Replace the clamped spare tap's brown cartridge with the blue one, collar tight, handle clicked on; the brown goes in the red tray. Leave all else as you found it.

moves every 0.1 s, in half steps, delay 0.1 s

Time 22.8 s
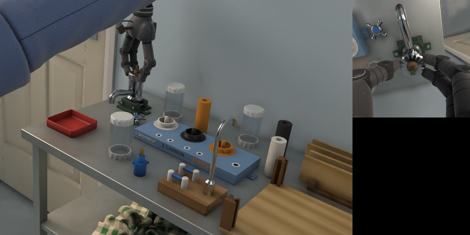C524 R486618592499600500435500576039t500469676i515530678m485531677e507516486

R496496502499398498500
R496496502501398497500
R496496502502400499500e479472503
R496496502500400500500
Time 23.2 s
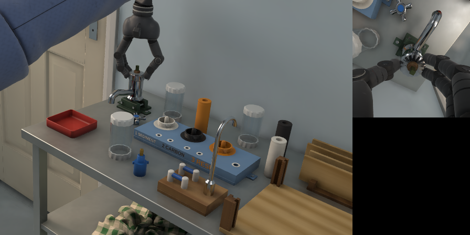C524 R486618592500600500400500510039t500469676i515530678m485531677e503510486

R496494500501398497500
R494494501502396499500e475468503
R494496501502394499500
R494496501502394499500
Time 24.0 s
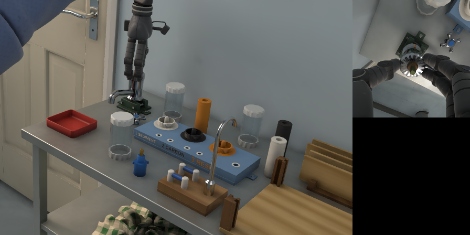C524 R485618593500600500494500400039t500469676i515530678m485531677e491494486

R496496500502390499500
R496496500502390499500
R496496500503394501500
R496496500501400502500
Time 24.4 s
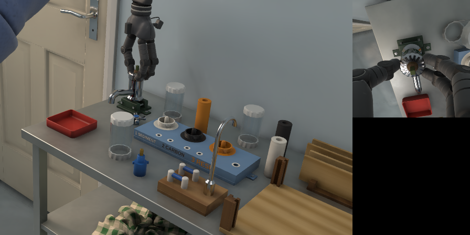C524 R485618593501600500570499428039t500469676i515530678m485531677e482486487

R496494500500404500500e481494507
R496496500500404500500e499504503
R497496499501420502500e507508501
R498496501501456502500
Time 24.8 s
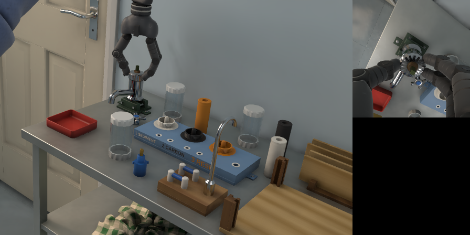C524 R485618592500600500600500492039t500469676i515530678m485531677e477482487

R496496502
hold
hold
R496496502500504500500t500522492i500482495m500483495e513514505
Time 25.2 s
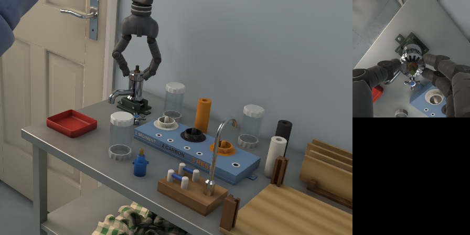C524 R485618592500600500600500504039t500469676i515530678m485531677e477482487

R496496502500506500500t500504499i500497499m500497499e520518504
R496496502501508502500t500499500i500501500m500501500e521520503
R496496502501518502500t500498500i500502500m500502500e523524503
R498496501500554500500t500497500i500503500m500502500
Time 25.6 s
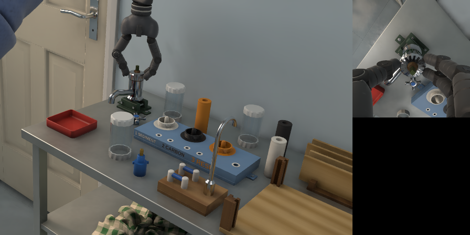C524 R485618592500600500600500500043t500468676i515532678m485533678e479483486

R498498501500592500500t500495500i500505500m500504500
R497498499500610500500t500495500i500505500m500504500
R499498498500612500500i500503500m500502500
R499498498498610501500
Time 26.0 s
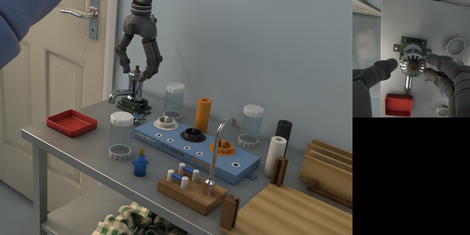C524 R485618593500600501578500437052t500462676i515537678m485537678e487489485

R498498501498606501500
R498498501500606500500
R497498499500604500500
R501498497497598499500
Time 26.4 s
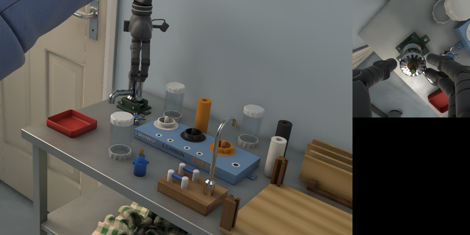C524 R485618593500600501508501400053t500462676i515537678m485538678e496498485

R499500498497590499500e509532511
R497498499500584500500e505518506
R497498499500590500500
R497496499500598500500
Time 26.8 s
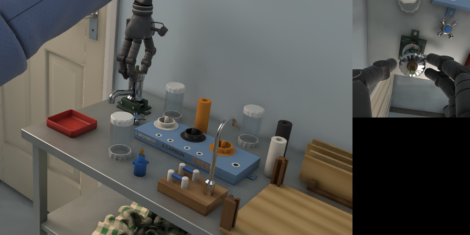C524 R486618593500600500443500418053t500462676i515537678m485538678e500504486

R499498498500600500500
R499498498500600500500e513534509
R497498497498602501500
R497498497498602501500
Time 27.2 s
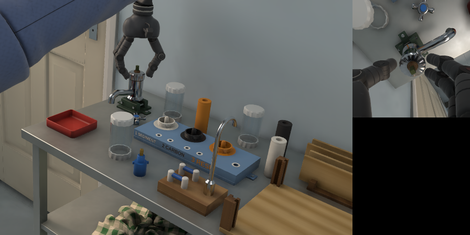C524 R486618593500600500402500480053t500462676i515537678m485538678e504511486

R497498497499600498500
R498498496499598498500e506528508
R497498497500596500500
R495498498500596500500
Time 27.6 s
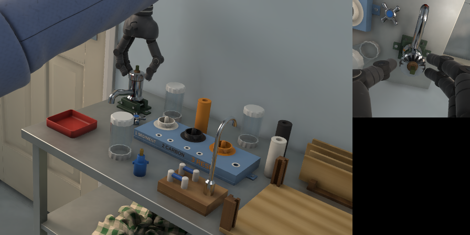C524 R486618592500600500415500553053t500462676i515537678m485538678e507517486

R496498500500596500500e503528507
R496496500500596500500e499516507
R497498499500594500500e498508505
R497498499500572500500
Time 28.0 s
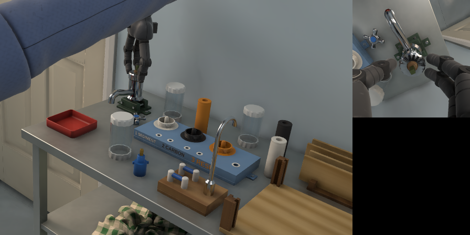C524 R485618592500600500472500596053t500462676i515537678m485538678e509522486

R497498497500534500500
hold
hold
hold
R496496502t500504500i500495500m500495500e490492507
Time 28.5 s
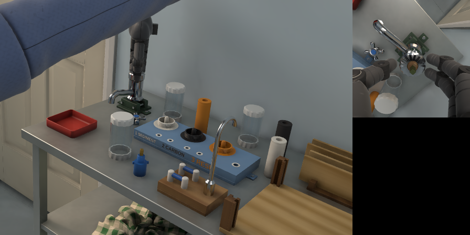C524 R485618592500600500495500600053t500462676i515537678m485538678e509522486

R496496502500498500500e487486506
Rt500504500i500495500m500495500e489486505
R497498499500498500500t500504500i500495500m500495500
R497496499500496500500t500504500i500495500m500495500
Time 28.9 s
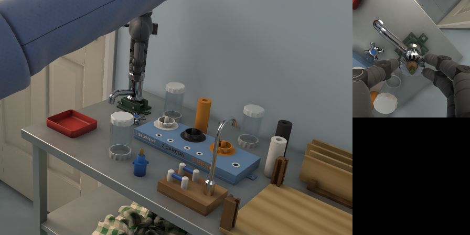C524 R485618592500600500495500600045t500465676i515533678m485533678e508519486

R497498499500494500500t500499500i500499500m500500501
R497498499500492500500t500512496i500490497m500490497
R497498499500482500500t500526491i500480494m500480494
R497498499500452500500t500536485i500472490m500472490
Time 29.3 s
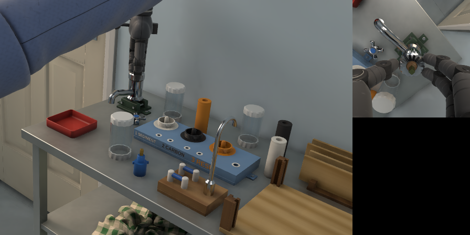C524 R485618592499600500490500600043t500466676i515531678m485531678e507519486

R497496499500420500500
R498496501502406499500t500535485i500472490m500472490
R498496501501402497500
R498496501499400498500e478474506
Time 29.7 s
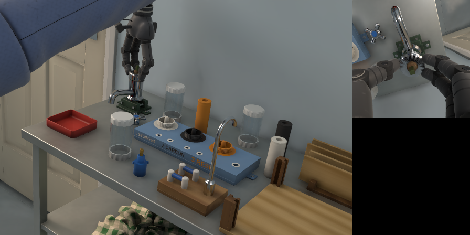C524 R485618592499600500442500582039t500468675i515529678m485530678e507516486

R498496501500398500500
R496496502500400500500
R496496502500400500500e477474506
R496496502502398499500
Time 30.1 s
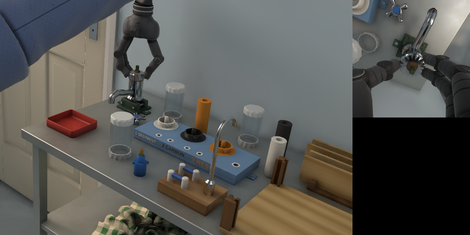C524 R486618592499600500402500519039t500468675i515529678m485530678e503510486

R496496502501396497500e473468504
R496496502501396497500
R495496503502396499500
R495496503500394500500e467466504
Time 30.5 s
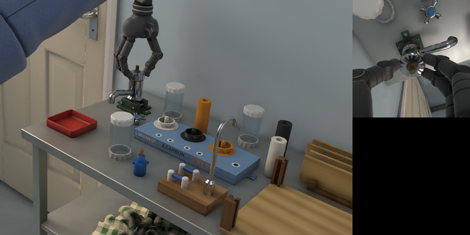C524 R486618593500600500417500445039t500469675i515529677m485530678e498502486

R495496503502392499500
R495496503502390499500
R494496501502390499500
R494496501502390499500e460466505
